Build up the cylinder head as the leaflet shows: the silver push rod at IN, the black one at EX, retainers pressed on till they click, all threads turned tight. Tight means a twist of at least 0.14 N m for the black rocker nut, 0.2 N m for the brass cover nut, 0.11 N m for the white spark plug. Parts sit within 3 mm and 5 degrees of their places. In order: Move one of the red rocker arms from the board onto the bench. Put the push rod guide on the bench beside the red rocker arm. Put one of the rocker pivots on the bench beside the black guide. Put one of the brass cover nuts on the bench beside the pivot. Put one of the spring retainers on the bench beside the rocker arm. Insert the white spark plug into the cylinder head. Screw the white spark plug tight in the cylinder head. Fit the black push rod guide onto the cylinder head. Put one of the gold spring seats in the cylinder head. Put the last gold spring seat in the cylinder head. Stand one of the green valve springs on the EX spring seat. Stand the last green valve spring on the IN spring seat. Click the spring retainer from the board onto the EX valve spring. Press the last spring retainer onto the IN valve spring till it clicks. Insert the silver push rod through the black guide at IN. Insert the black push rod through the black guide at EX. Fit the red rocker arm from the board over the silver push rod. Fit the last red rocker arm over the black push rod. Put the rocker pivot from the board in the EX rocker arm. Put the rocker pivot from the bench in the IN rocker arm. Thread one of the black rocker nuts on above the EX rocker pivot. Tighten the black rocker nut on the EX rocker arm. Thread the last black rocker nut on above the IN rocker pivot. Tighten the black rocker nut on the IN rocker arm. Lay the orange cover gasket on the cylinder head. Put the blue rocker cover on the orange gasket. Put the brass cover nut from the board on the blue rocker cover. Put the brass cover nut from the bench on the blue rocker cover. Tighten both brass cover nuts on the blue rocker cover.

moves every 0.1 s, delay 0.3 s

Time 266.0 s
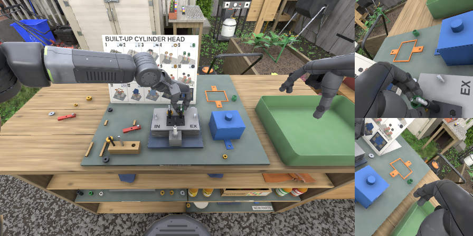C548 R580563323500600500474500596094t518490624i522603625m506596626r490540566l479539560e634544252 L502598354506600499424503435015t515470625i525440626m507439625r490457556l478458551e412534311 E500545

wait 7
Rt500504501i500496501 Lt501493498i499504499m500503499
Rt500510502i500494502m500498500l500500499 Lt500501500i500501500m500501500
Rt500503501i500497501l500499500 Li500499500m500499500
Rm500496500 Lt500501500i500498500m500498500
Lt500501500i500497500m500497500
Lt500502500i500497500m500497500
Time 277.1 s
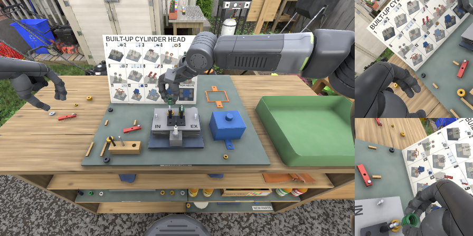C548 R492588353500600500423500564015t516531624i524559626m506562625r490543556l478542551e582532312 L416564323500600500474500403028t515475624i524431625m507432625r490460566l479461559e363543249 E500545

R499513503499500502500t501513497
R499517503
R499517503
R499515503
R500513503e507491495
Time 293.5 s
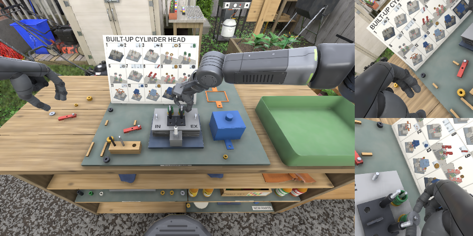C547 R503599354502600497435503576009t518530607i518563608m506545563r490543556l478541551e587534311 L416564323500600500474500403028t515475624i524431625m507432625r490460566l479461559e363543249 E500545

R500517503e505494496
R500519504
R500518504
R500516504
R500511504
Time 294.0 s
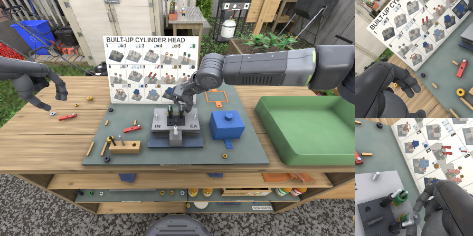C547 R503600355501600499435502576009t517530606i518564607m506545563r490543556l478541551e587535312 L416564324500600500474500403028t515475624i524431625m507432625r490460566l479461559e363543251 E500545

R500506504
R499502503
R499499503
R499498503
hold
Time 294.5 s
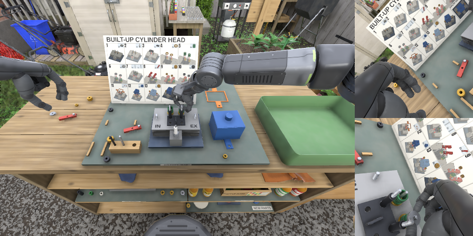C547 R503600354502600497435504576009t518530607i518563608m506545563r490543556l478541551e587534311 L416564324500600500474500403028t515475624i524431625m507432625r490460566l479461559e363543250 E500545

hold
hold
hold
Lt500504501i499495501m499504498
Lt500515503i497483503m498516486
Lt500528501i494471501m499525467
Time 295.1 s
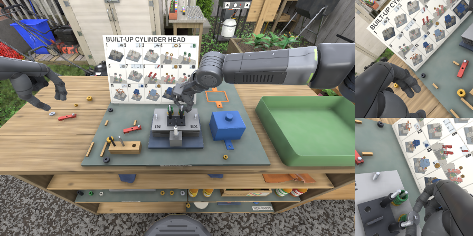C548 R503600354503600497435504576009t518530608i518563608m506545563r490543556l478541551e587534310 L416564323500600500474500403028t515475624i524431625m507432625r490460566l479461559e363543249 E500545

Lt500531498i493471497m500517462
Lt500523496i494481495m501507467
Li497492497m501502484
Lm501502493
Lm500500496
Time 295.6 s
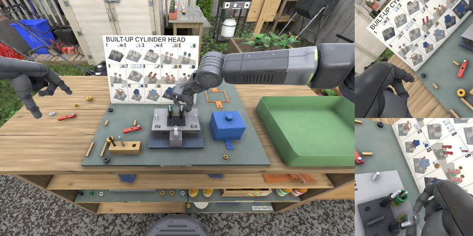C547 R503600354503600497435504576009t517530608i518563609m506545563r490543556l478541551e587534310 L416564323500600500474500403066t515508624i516398625m505456583r490460566l479461559e363543249 E500545

hold
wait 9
Rt502516491i503484491 Lt501495501i500501500
Rt500501500i500499500
Rt499499500i499501500 Lt500497501
Rt499498500i498503500
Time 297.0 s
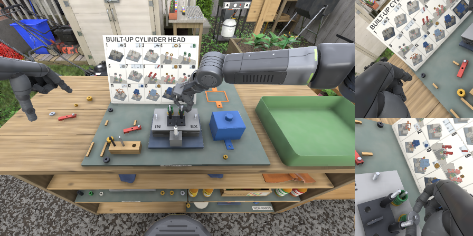C547 R503599354502600497435504576009t518530608i518563609m506545563r490543556l478541551e587534310 L416564323500600500474500403070t515512623i515398625m506457574r490460566l479461559e363543249 E500545

Rt500498500i499503500
Rt500497500i499504500
Rt500497499i499504499m500499505r500499502l501498502
R500502503i499502499m500499506r500498506l501498505
Rm500500507r500499504l501498505
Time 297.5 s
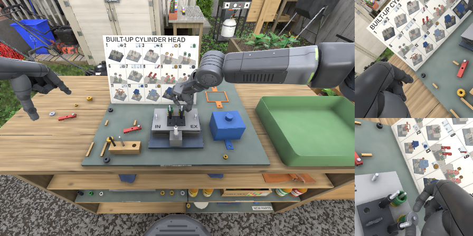C547 R503599354502600497435504576013t518528608i518565609m506545563r490543556l478541551e587534310 L416564323500600500474500403063t515508624i516403626m506457574r490460566l479461559e363543249 E500545

Rt500500499m500500506r500499502
R500499502m500500505r500498504l500500502 L499502504500499499500t500493500i499500499
R500495502l500500502 L495504506t500488500i499506499
R500487503 L488509510500498500500t500488497i499506499
R500478503m500500501r500500502l500500502e507477489 L480515516500496500500t500489492i500504498
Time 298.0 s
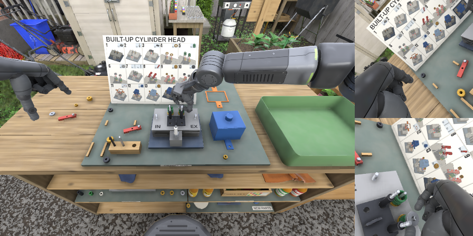C547 R503599354502600497435504576016t518525607i517568608m506544571r490541561l479539556e587534310 L416564323500600500474500403063t515508624i516403626m506457574r490460566l479461559e363543249 E500545

R506472500500501500500 L474520521500495500500t501487483i501506490
R517471495500503500500r500501501 L469523524500494500500i501511483
R531473490500505500500r500501501 L467525526500494500500t501489490i501510484
R544477485500507500500e545481462 L466526526500494500500t500496497i501509491
R553482481500508500500e552486454 L466526526500493500500t500496499i500503497
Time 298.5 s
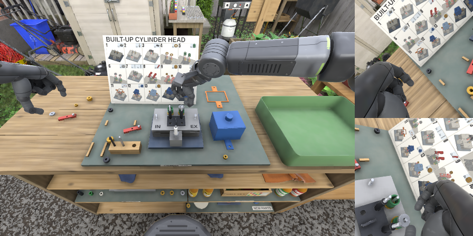C547 R505589353502600497436503577016t518525606i517568608m506543574r490539565l478539559e591528307 L407571330500600500480500402035t516487612i515415620m506457574r490460566l479461559e363546248 E500545

R556485480500509500500e553492449 L467525526500493500500t500497500i500504500
R557485480500509501500e551498445 L466526527500493500500t500500499i500501500
R556485479499509500500 L465527527500494500500t500498499i500504499m500500498r500500498l500500499
R556485479499509500500 L465527526500494500500t500498500i500503500m501500500r500500501l500500501
R556485479500509500500 L465528526500493500500t500501500i500502499r500500501l500501500
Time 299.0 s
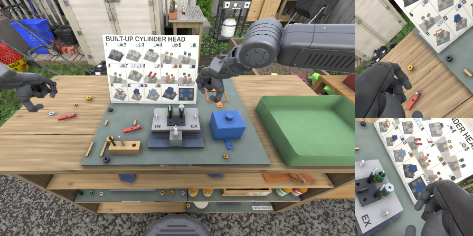C548 R527578345502600499446502584016t518525606i517568608m506543574r490540566l478539559e608525293 L390582341500600500491500400023t516479606i516425608m506457574r490460566l479461559e363547250 E500545

R556485480500509500500 L465527526500493500500t500501501i500500501m500500501r500500501l500500501
R555485480500509500500 L464526527500494500500t501500500i500501500
R553486481499509500500 L463527527500494500500t500497499i500503499m500500499r500500498l501500499
R548487483499508499500 L463528527500493501500t500499500i500501500m500500501r500500499l501500500
R536489487499506499500 L464528526500493501500i500499500m500500501
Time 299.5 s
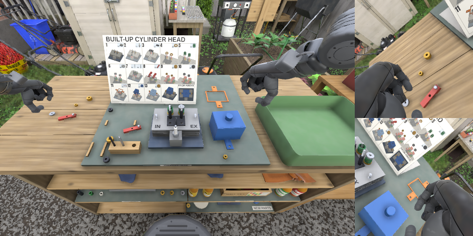C547 R560569332500600500463500593016t518525606i517568608m506543574r490540566l478539559e630535263 L370597355500600500505500400021t516479606i517429608m506457574r490460566l478461560e365545261 E500545

R523493493499504500500 L466529524500494500500r500500501
R511497498 L471528520500495500500
L479526514
R499500502500500499500 L488519509
L492514505
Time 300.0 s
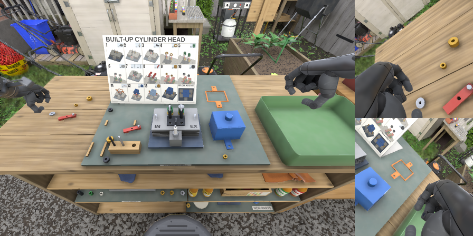C547 R580563324499600500474500597016t518525606i517568608m506543574r490540566l478539559e635544251 L354610367500600500516500401019t516477606i517429607m506457575r490460566l479461560e371548276 E500545

L495508504
L496504504500499500500
R499500502
hold
hold
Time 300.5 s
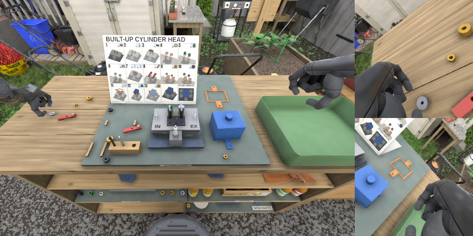C548 R581563323501600500474500597016t518525606i517568608m506543574r490540566l478539559e635544251 L350617369500600500517500401019t516477606i517429607m506457575r490460566l479461560e372551278 E500545

hold
hold
R498499502 L495503503
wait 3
L494507504
L494513504
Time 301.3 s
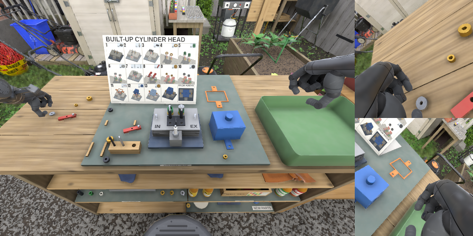C547 R581563323501600500474500597016t518525606i517568608m506543574r490540566l478539559e635544251 L351618369500600500518500402019t516477606i517429607m506457575r490460566l479461560e372551278 E500545

L494518505
L494519505
L494516504
L494510504
L495506504
hold
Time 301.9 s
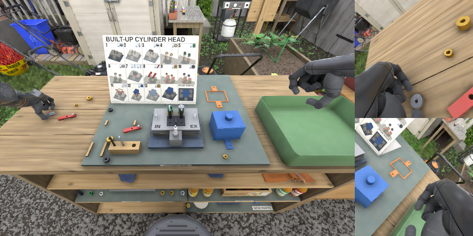C548 R580563323501600500474500597016t518525606i517568608m506543574r490540566l478539559e635544251 L350624369500600500518500402019t516477606i517429607m506457575r490460566l479461560e373555280 E500545

Li500500501
Lt501497500i500502501
Lt501495500i500504501
Li501505500
Li500505500
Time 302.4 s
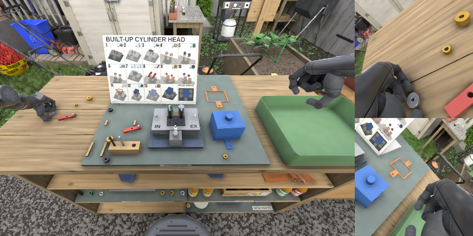C547 R580563323501600500474500597016t518525606i517568608m506543574r490540566l478539559e635544251 L350625370500600500518500402019t517477606i517430607m506457575r490460566l479461560e373555280 E500545

Lt500498500i500505500
Li500504501
Lt500498500i500500501
Lt500497498i501504498m500500499r500500499l500500499
Lt501491496i502510495m500500497r500500497l500500497
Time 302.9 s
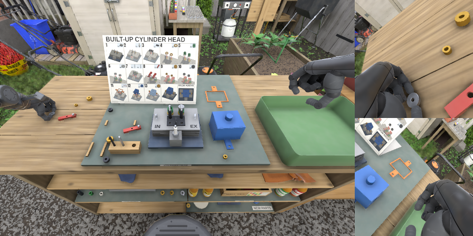C547 R580563323501600500474500597016t518525606i517568608m506543574r490540566l478539559e635544251 L350625370500600500518500402010t517472607i518436608m506457575r490460566l479461560e373555280 E500545

Lt502487494i503514493
Lt501487494m500500497r500500497l501500497
L494502504t501485494i502515493m500500497r500500497
L495502504m500500497r500500497l501499498
L495502504m500500497r500500497l500500498
Lt501485493m500500497r500500497l500500498
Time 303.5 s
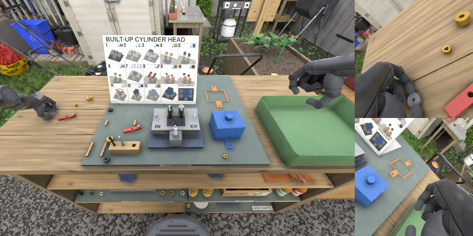C547 R580563323501600500474500597016t518525606i517568608m506543574r490540566l478539559e635544251 L350625369500600500518500402009t518471606i519437608m506457570r490460562l479461556e373555280 E500545

hold
Lm500500497r500499498l500499498
L495502504
L495499504
L495494504i503516491m500499498r499499499l500499499
L496485504
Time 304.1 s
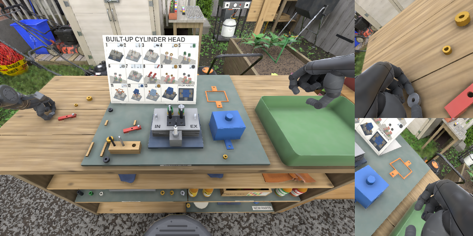C547 R580563323501600500474500597016t518525606i517568608m506543574r490540566l478539559e635544251 L350625369500600500518500402009t518471607i518437608m506457565r490460558l479460553e373555280 E500545

L501477503500501500500
L514475501500504500500m500499499r500499499l500499499
L528477499499506500500
L543483498499508500500
L554487497499510500500
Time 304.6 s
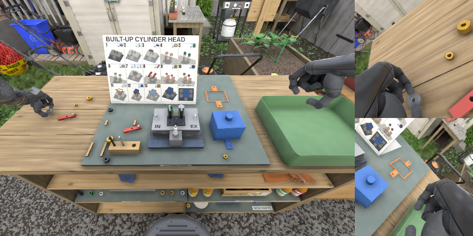C548 R580563323501600500474500597016t518525606i517568608m506543574r490540566l478539559e635544251 L351619369500600500518500402009t518471607i518437608m506456563r490459557l478459551e372552278 E500545

L559490496500511499500
L559491496500511499500
L560491495499512499500
L560491495499512499500e495492485
L559491496499511499500e496490488
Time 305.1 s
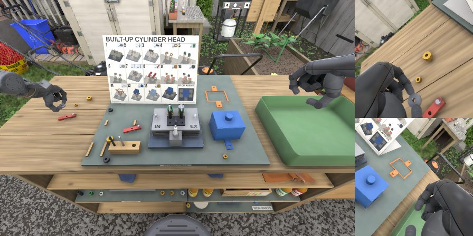C547 R580563323501600500474500597016t518525606i517568608m506543574r490540566l478539559e635544251 L379608366500600500500500400009t518471607i518437608m506455562r490458556l478458551e369547272 E500545

L561491496499511500500e498490493
L560491495499511500500e499493496
L560491496500511499500e501491499
L560492495500511499500e504489503
L560491496499511499500e506488506
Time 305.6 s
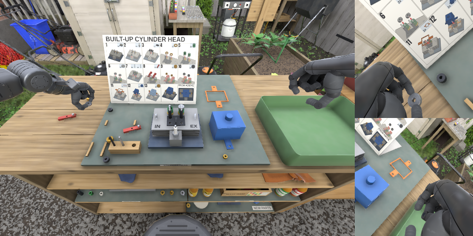C547 R580563323501600500474500597016t518525606i517568608m506543574r490540566l478539559e635543251 L409603363499600500482500402009t518471607i518437608m506455562r490458556l478458551e371543276 E500545

L560490496499511499500e510487510
L560490496499511500500e513484512
L560490495500511500500e516483513
L560490495500511499500e519483514
L560491496500511499500e523484516
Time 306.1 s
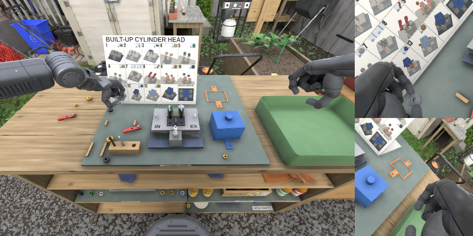C547 R580563323501600500474500597016t518525606i517568608m506543574r490540566l478539559e635543251 L445597359500600500460500408009t518471607i518437608m506455562r490458556l478458551e382536289 E500545

L560490496500511499500e526482516
L555494496499510500500
L549498497499509500500
L534505499500506500500
L520510501500504499500
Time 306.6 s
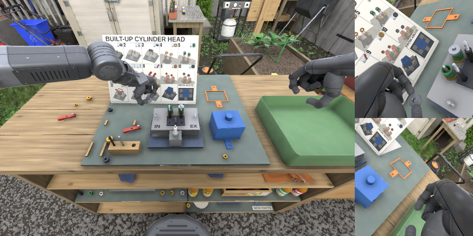C547 R580563323501600500474500597016t518525606i517568608m506543574r490540566l478539559e634543251 L477591355500600500443500418009t518471607i518437608m506455562r490458556l478458551e398531303 E500545

L508511502
L502509502
hold
hold
L499501503
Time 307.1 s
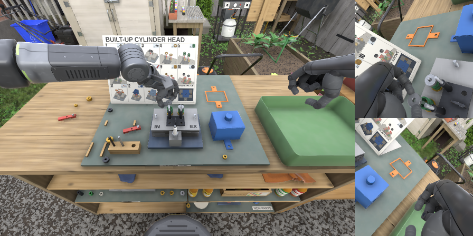C547 R580563323501600500474500597016t518525606i517568608m506543574r490540566l478539559e634543251 L491593354500600500436500423009t518471607i518437608m506455562r490458556l478458551e405533307 E500545

hold
hold
L499502504498500499500
L499503505497500497500
L499505505496500497500
L499507504497500498500
